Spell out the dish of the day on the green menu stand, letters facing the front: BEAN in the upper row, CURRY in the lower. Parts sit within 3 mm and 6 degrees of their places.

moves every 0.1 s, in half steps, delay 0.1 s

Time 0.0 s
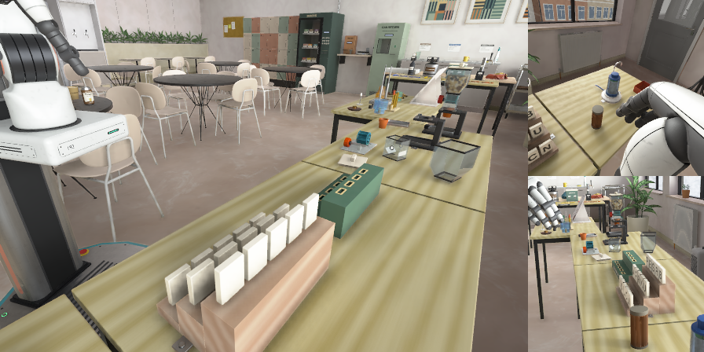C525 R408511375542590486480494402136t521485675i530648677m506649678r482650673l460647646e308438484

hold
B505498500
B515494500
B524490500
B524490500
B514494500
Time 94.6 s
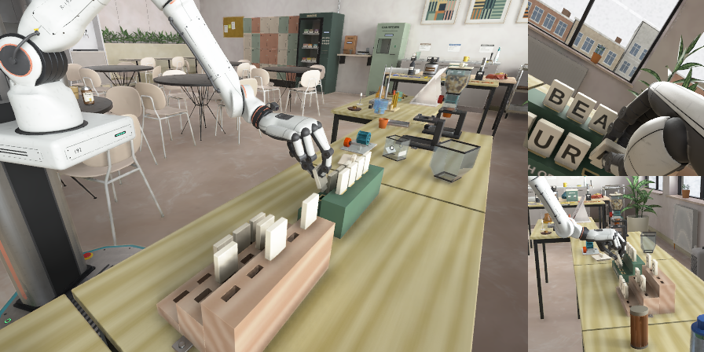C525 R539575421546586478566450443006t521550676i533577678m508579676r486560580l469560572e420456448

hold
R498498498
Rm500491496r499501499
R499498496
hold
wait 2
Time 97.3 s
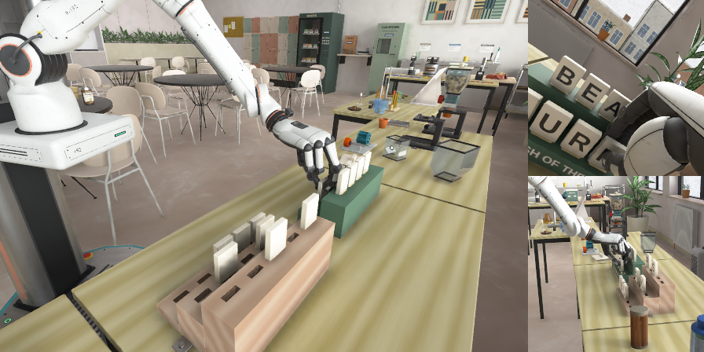C525 R542584419530593477571462440007t521552675i535579678m509581678r485561579l469560572e425463448

R500500498497500493500t500499500i499501500m500501500
R498500498495500493500t500499500i500501500
R498500500495500493500t500499499i500501499m500501499
R498498502495500493500t500499499i500502499m500502499
R496498499495500493500t500495500i500507500m500506500r500499502l500499502
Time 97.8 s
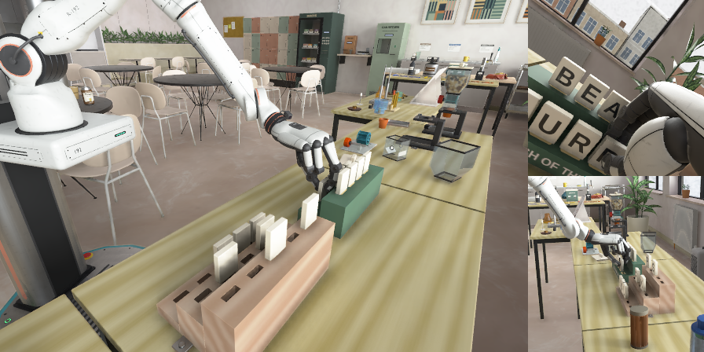C525 R543584419533591474569458441012t521548676i534581679m510583678r485561579l469560572e425464448

R496496499497500493500t501488501i500513500m500511500
R498492500497500495500t501486501i500514500m500512501r500497508l501497507
R498476500t500492501r500498506l501498504
R496458497t500498500m499503500l501498507
R487452490t500501500r500500503l501499506
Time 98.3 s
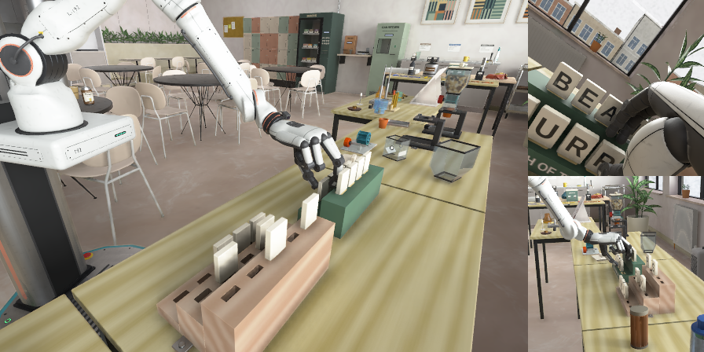C525 R543581419537588471567453443041t521534677i534597678m510597678r485558587l469556578e425463449

R475462478500500500500
R455478459498498498500i500499500r500500503
R435490442496498497500r500500503l501500501
R421498430496498497500r500500503
R418500426496496497500
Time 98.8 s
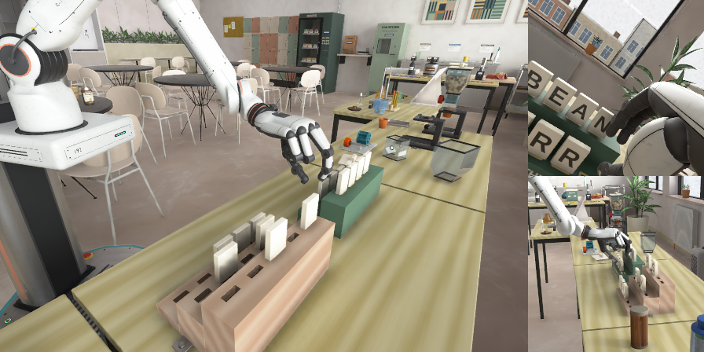C525 R531574409539587470567451445040t522535676i534597678m509597678r486558592l470555584e418454445

R416500423500496500500r500499502
R418500424502498502500
R418502424503498507500
R420504426505498509500
R428510435
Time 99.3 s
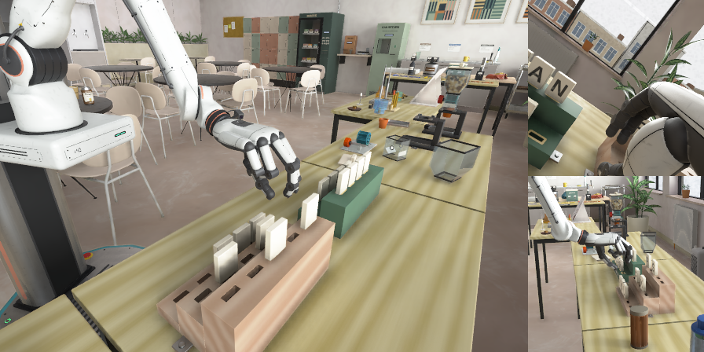C525 R509574389538588472570453447040t522535676i534597678m509597678r486557594l470555584e408446434

R443516447501500504500
R464524469
R482526485
R493518495500500500500
hold
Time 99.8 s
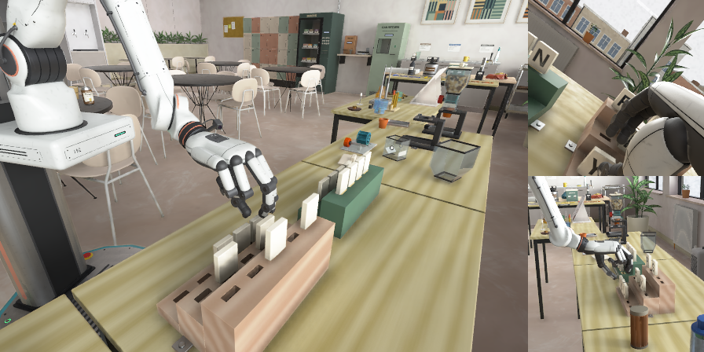C525 R498580379536589473572455447040t522535676i534597678m509597678r486557594l470555584e405445426

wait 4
R498498502
hold
hold
hold
R502512502t500505500i500494500m500495500
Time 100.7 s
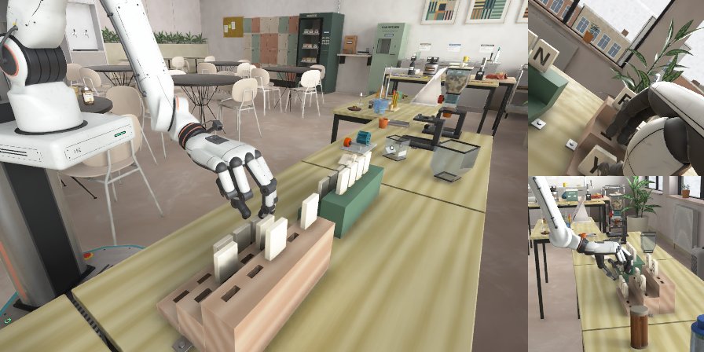C525 R498580379536589473572455447040t522535676i534597678m509597678r486557594l470555584e405445425

R504524503
R504528501t500504500i500494500m500495500
R500522500t500504500i500494500m500495500
R498514502t500504500i500494500m500495500
R498504500t500504500i500494500m500495500
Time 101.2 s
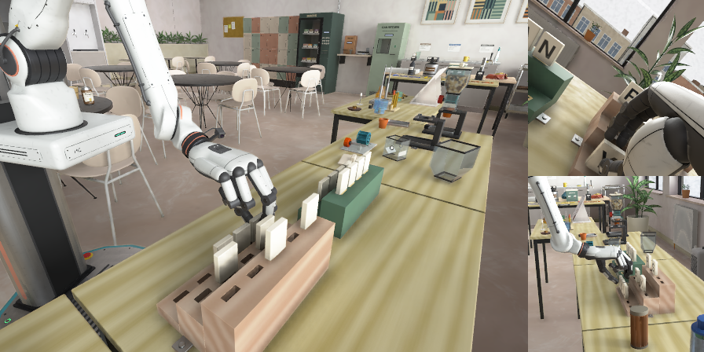C525 R499585379536589473572455447029t522541676i534590678m509591678r486557594l470555584e410449424

Rt499504500i500494500m500495500
R500500498t499504500i500494500m500495500
Rt500504500i500494500m500495500
Rt500501500m500495500
R500498500t500499500i499499499m500495500
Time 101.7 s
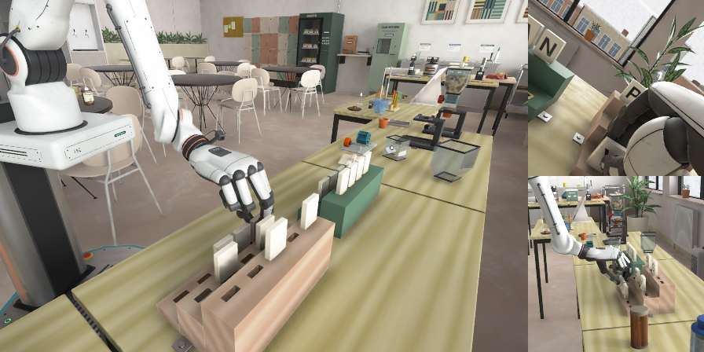C525 R499587379536589473572455447013t521547677i534580679m509582678r486557594l470555584e410450424

Rt501507498i499495498m500498499r500500499
Rt502518495i498491497m500495497r500501496l500501497
R498498500t503528490i497486495m499490494r500500496l501500496
Rt503529490i497485495m499489494r500500496l501501496
Rt503529490i497485494m499488494r500500496l501501496
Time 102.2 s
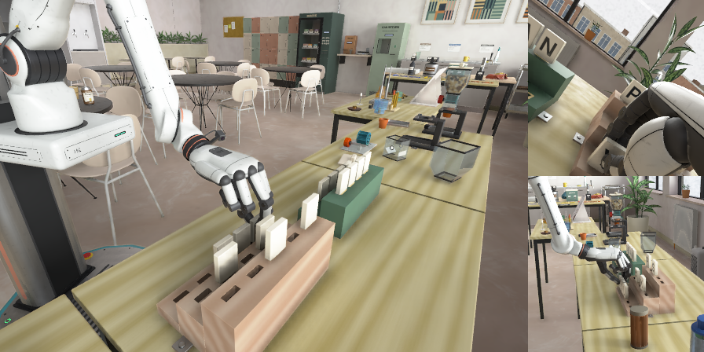C525 R499587379536590473572455446009t521548676i534578678m509580678r486557591l470556582e410450424

Rr500501496
Rr500501496l500501497
R500494498r500501496l500501497
R500478498
R500458498m500489495r500501496l500501497
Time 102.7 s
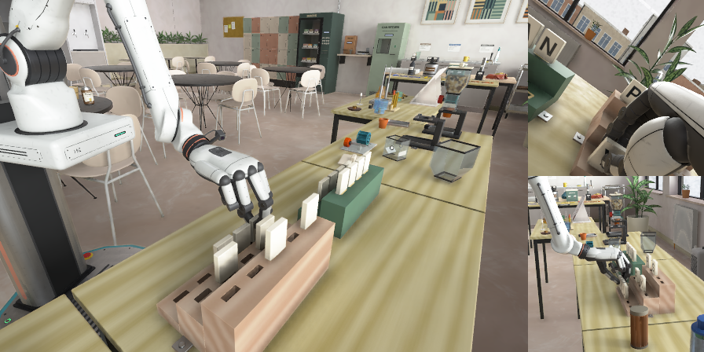C525 R499587379535590474572456446008t521549676i534577678m508579677r486558584l470558576e410450424

R500440498498500498500
R504434503499500496500
R512444516499500494500r499502498l500501499
R524458528499500494500
R542476544501500492500
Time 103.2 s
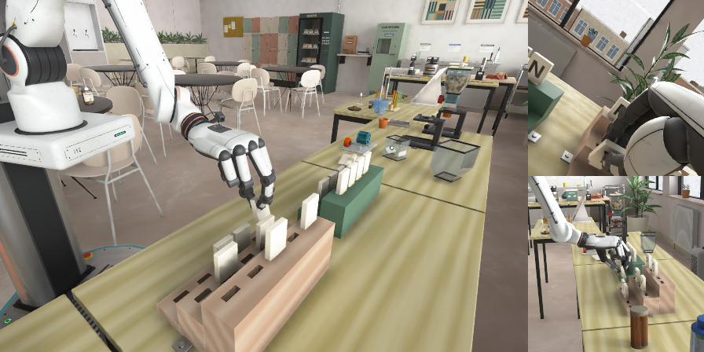C525 R501573380538588473570453447006t521550676i534576678m509579677r486559580l469559573e402442428

R558484561502500488500
R563492568503502490500
R567496570505500493500
R567498570507500495500
R563502566508500499500
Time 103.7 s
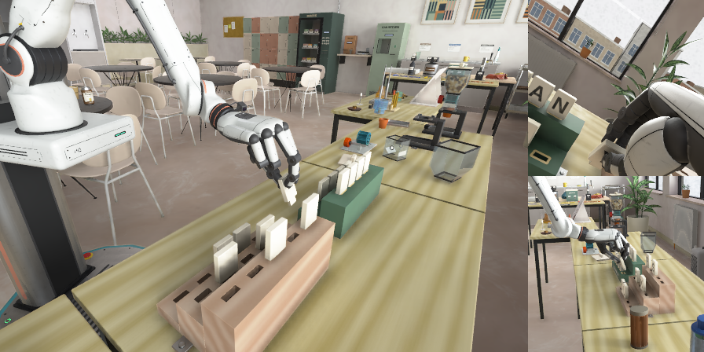C525 R515569394544586474567450445006t521550676i534576678m509579677r486560580l469560572e408445436

R554506558506498499500
R540514544504498499500
R525520526
R510522512
R500514502
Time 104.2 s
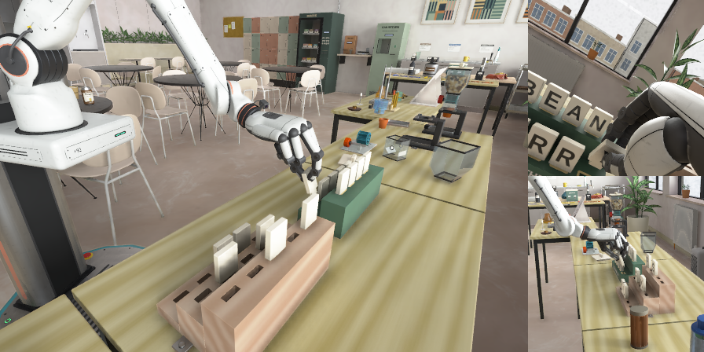C525 R531573410545587479566452443006t521550676i534576678m509579677r486560580l469560572e415451442

hold
Rt505528489r500501499
hold
hold
hold
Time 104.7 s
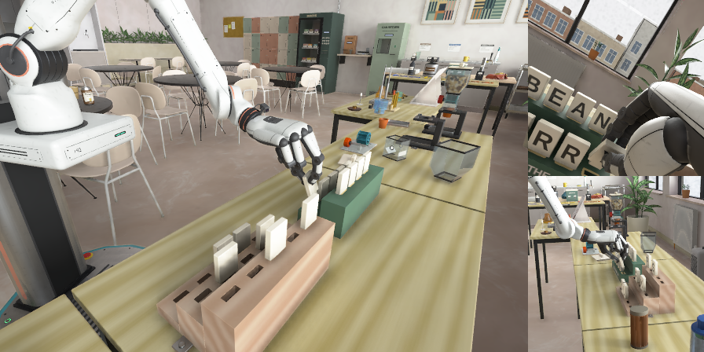C525 R531575411545587479566452443006t521550676i534576678m509579677r486561579l469560572e416453442

R492512501499508492500
R488524502496514483500
R490526503496510487500
R496518501499504494500
R496512499
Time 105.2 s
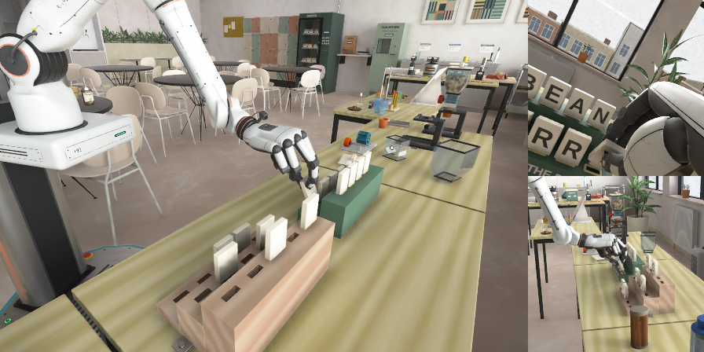C525 R530578411550583475559447440006t521550676i534576678m509579677r486561579l469560572e420457444

R494508499500500500500
R494502497499500504500
R497500495503500510500
R507498493507498521500
R516498490510498530500
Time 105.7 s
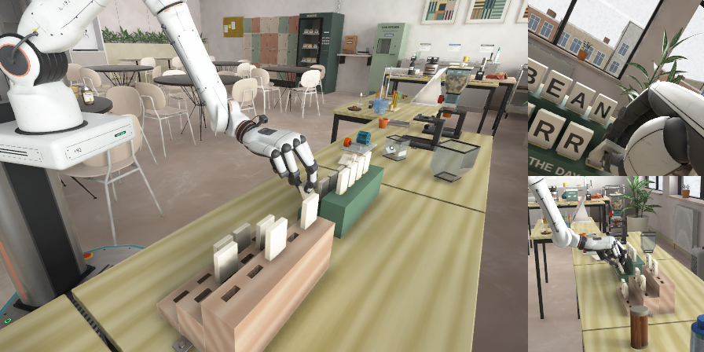C525 R529581410548584475560448439006t521550676i534576678m509579677r486561579l469560572e421458444

R521500491506498529500
R523504495503498525500
R519510497494498511500
R514512498488498502500
R508506499
